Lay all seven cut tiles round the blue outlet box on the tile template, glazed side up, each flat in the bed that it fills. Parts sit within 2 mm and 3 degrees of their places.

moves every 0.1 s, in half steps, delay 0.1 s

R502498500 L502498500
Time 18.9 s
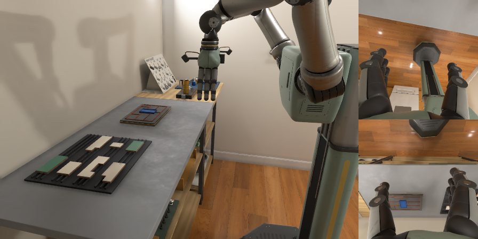C520 R533562578499600500484500401126t500425645i523574647m500574647r477574647e596480622 L520559485499600500516500599126t500576645i523426647m500426647r477426647e569478426

B503500504
B510499514
B519498527
B529498540
B537499551
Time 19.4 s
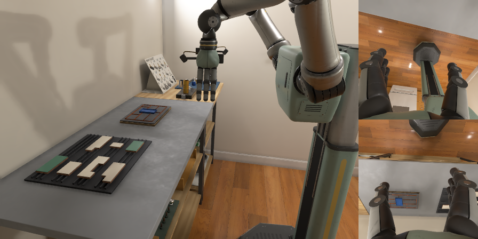C520 R525561573499600500489500401126t500425645i523574647m500574647r477574647e587480621 L517559480499600500511500599126t500576645i523426647m500426647r477426647e568478424

L498502499 B544499561
B549498569
B552498573
B553499575
B552499573
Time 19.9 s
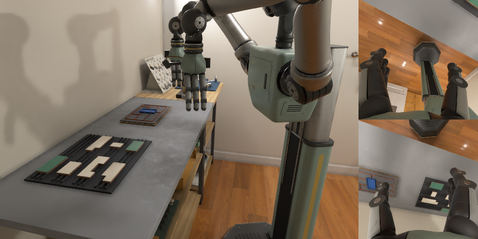C520 R488562547500600500514500401126t500425645i523574647m500574647r477574647e540480610 L503559455500600500486500599126t500576645i523426647m500426647r477426647e568478414

B550499571
B546498564
R506498501 B540498556
B532499545
B523499533
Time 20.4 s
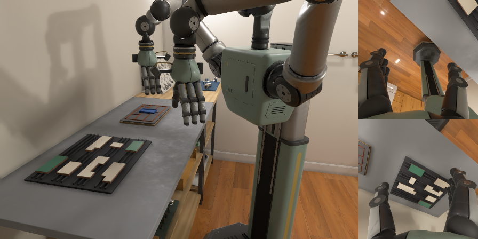C520 R461562514500600500537500407126t500425645i523574647m500574647r477574647e494480586 L497560427500600500463500593126t500576645i523426647m500426647r477426647e570478403

B514499521
hold
hold
hold
hold
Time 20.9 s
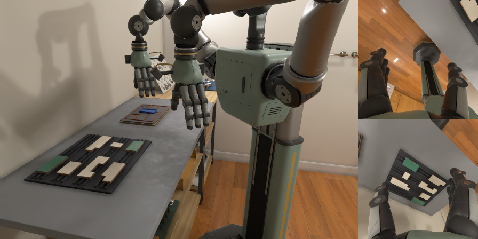C520 R457561506500600500542500409126t500425645i523574647m500574647r477574647e483480578 L498559422499600500458500591126t500576645i523426647m500426647r477426647e572478400

hold
hold
hold
hold
hold
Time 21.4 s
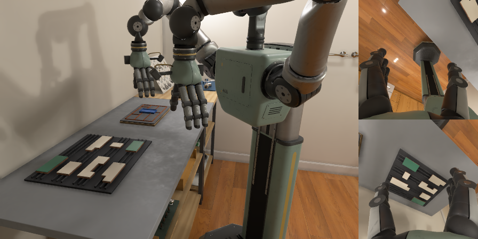C520 R457562506500600500542500409126t500425645i523574647m500574647r477574647e483480578 L498559421500600500458500591126t500576645i523426647m500426647r477426647e572478400

R502494501 L502494501
R500484500e497484497 L500484500e494484501
R500468500e497468497 L500468500e494468499
R502456501e499458496 L502454501e496458501
R505448503e503456495 L505446503e499456504
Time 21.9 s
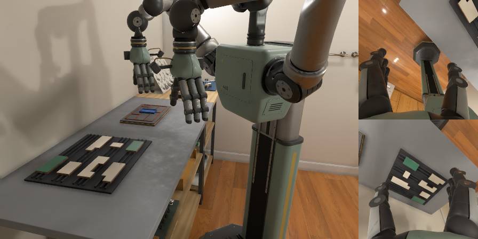C520 R457557506500600499542500409126t500425645i523574647m500574647r477574647e483477578 L497554421500600500458500591126t500576645i523426647m500426647r477426647e571475400

R504450501e501458496 L502450501e497456505
R502456501e497460495 L502458501e494458501
R500458500e497458495 L502458500e494458501
R500458500e497458497 L502458500e496458501
R502458501e497460497 L502458501e496458501
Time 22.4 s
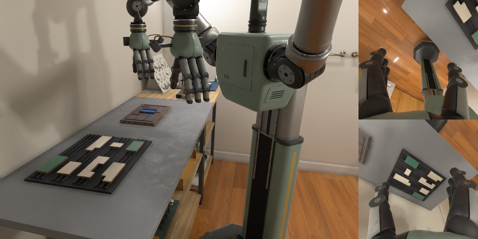C520 R457544506500600500542500409126t500425645i523574647m500574647r477574647e484465578 L498542421500600499458500591126t500576645i523426647m500426647r477426647e572463401

R505458503e497460497 L502458501e496460501
R502458501e499458496 L502458501e496460501
R502460501e499460496 L502460501e494460499
R502464501e495462497 L502466501e493462497
R502478501e491472498 L502478501e493472496
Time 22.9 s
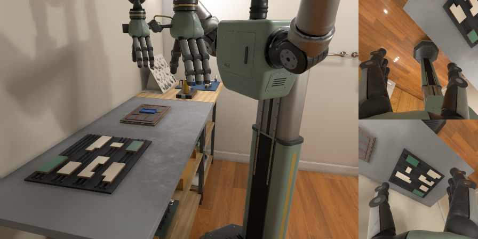C520 R457533506500600500542500409126t500425645i523574647m500574647r477574647e484454578 L498531421500600499458500591126t500576645i523426647m500426647r477426647e572452401

hold
hold
hold
hold
hold
R498512492500498500500t500502500i500498500m500498500r500498500
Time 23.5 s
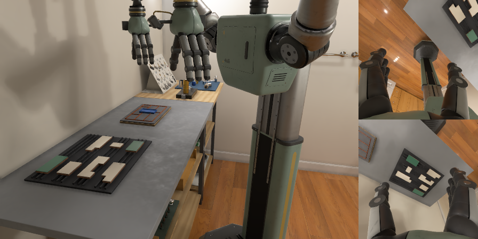C520 R457532506500600500542500409126t500425645i523574647m500574647r477574647e483450578 L498529421500600499458500591126t500576645i523426647m500426647r477426647e572448400

R491532479500494500500t500506500i500494500m500494500r500494500
R482558465500486500500t500509500i500491500m500491500r500491500
R477578454500480500500t500510500i500490500m500490500r500490500
R473592447500474500500t500510499i500490499m500490499r500490499e456534436
R472598443498468500500t500508499i500490499m500490499r500490499e459538430
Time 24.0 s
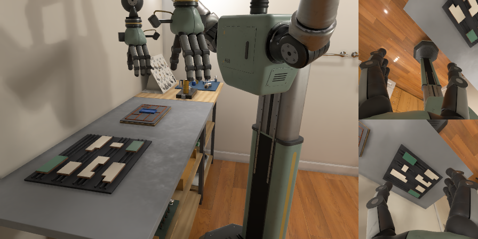C520 R453544499500600500550500414113t500434646i523564647m500564647r477564647e476455570 L498529422500600499458500591126t500576645i523426647m500426647r477426647e571448400

R472602441498462500500t500506500i500490500m500490500r500490500e449558430
R472602441498460499500t500506500i500490500m500490500r500490500e449570430
R470604441498460499500t500507500i500489500m500489500r500489500e454574427
R467604440496458501500t500508500i500489500m500489500r500489500e460580427
R469602439496458501500t500509500i500495500m500495500r500495500e470580425
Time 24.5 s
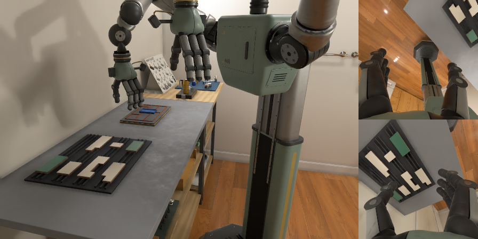C520 R445572483502600500576499436086t500444645i523548646m500548646r477548646e464470550 L498529421500600499458500591126t500576645i523426647m500426647r477426647e572448400

R469604439498460500500t500509500i500496500m500496500r500496500e478588423
R470602441498464500500t500510500e484596422
R471602445498466500500t500501500i500497500m500497500r500497500e491600426
R477592456498474500500t500508500i500493500m500493500r500493500e498590439
R484580469498480500500t500500499i500499500m500499500r500499500e502580454
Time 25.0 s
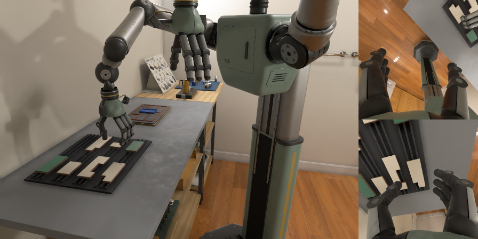C520 R436600466503600500594497466068t500455645i523541646m500541646r477541646e459494530 L498529421500600499458500591126t500576645i523426647m500426647r477426647e572448400

R491560486499488502500t500503499i500501500m500501500r500501500e502558473
R498540499499492502500
R500518502
Rt500501500
hold
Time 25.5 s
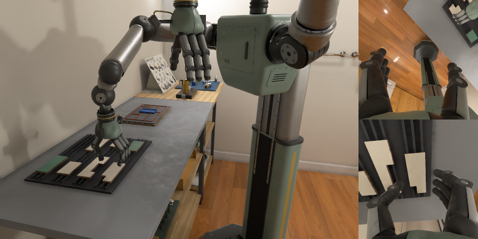C520 R434615461503600500597497477064t500458645i523539646m500539646r477539646e459507523 L498529421500600500458500591126t500576645i523426647m500426647r477426647e572448400

hold
hold
R503498503
R503496505
hold
hold
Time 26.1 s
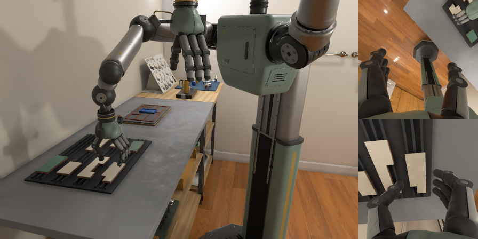C520 R434615462502600499597498477064t500458645i523540646m500540646r477540646e459506523 L498529421500600500458500591126t500576645i523426647m500426647r477426647e572448400

hold
R500510502t500502500i500499500m500499500r500499500
R499522504t500506500i500497500m500497500r500497500
R499534504t500503500i500498500m500498500r500498500
R499540504t500504500i500498500m500498500r500498500e502540491
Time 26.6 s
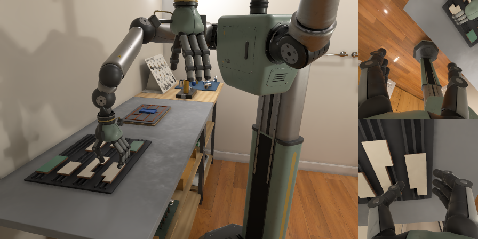C520 R433618462503600500597497477060t500461645i523538647m500538647r477538647e459508523 L498529421500600500458500591126t500576645i523426647m500426647r477426647e572448400

R500538502t500501500e500544492
R500530502t500502500e503540495
R503518503t500510499i500495500m500495500r500495500e499528496
R504506507t500503500i500497500m500497500r500497500
Rt500504500i500495500m500495500r500495500
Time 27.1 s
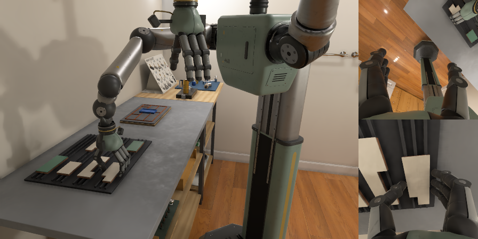C520 R433626462503600500597497477051t500466644i523535647m500535647r477535647e459517522 L498529421500600500458500591126t500576645i523426647m500426647r477426647e572448400

Rt500503500i500495500m500495500r500495500
Ri500495500m500495500r500495500
Rt500505500i500498500m500498500r500498500
R500496502t500514497i500495499m500495499r500495499
R500480502t500521494i500491498m500491498r500491498
R503462505t500518495
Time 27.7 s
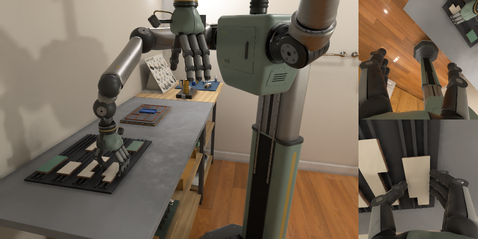C520 R433626462502600499597498477046t500468645i523532647m500532647r477532647e459517523 L498529421500600500458500591126t500576645i523426647m500426647r477426647e572448400

R506440527i500490498m500490498r500490498
R511432555t500515496i500491498m500491498r500491498
R514448587r500492498
R518474613t500514497i500492499m500492499
R520490623t500513497
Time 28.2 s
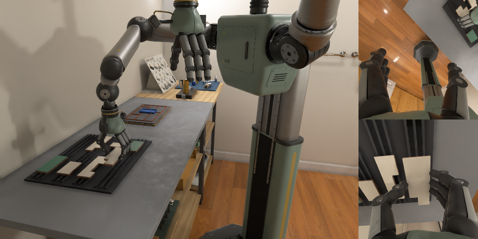C520 R435613473502600499597498477045t500469645i523532647m500531647r477531647e454506537 L498529421500600500458500591126t500576645i523426647m500426647r477426647e572448400

R521496625m500493499r500493499e491484609
R523498624e499484609
R525498624t500513497i500493499e507488607
R524498620e514498612
R524498620e521516618
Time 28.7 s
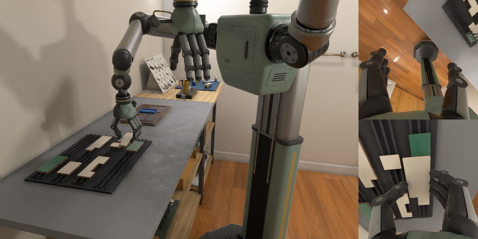C520 R440612506502600499597498477045t500469645i523532647m500532647r477531647e452501569 L498529422500600500458500591126t500576645i523426647m500426647r477426647e572448400

R522498622e531520622
R522498622e541518614
R522498622e552526615
R522498620
R522498620501502498500
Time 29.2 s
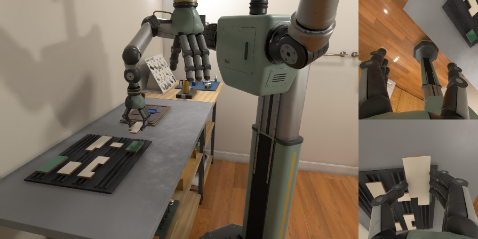C520 R445612539502600499597498477045t500469645i523532647m500532647r477531647e462507603 L498529422500600500458500591126t500576645i523426647m500426647r477426647e572448400

R524498620
R524498622500500500500
R522498622
R524498620
R523498618
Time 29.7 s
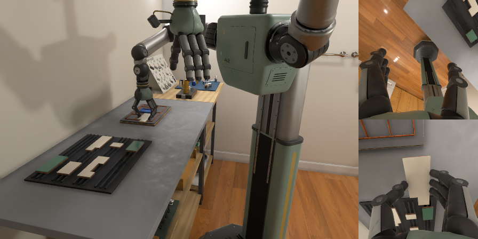C520 R451612573503600499597497477045t500469645i523532647m500532647r477531647e486515631 L498529422500600500458500591126t500576645i523426647m500426647r477426647e572448400

R523498618e593526548
R524498620e587506537
R524498620e577484529
R523498618e567468521 Le496502501
R522496620500502500500e557456513 Le496504501
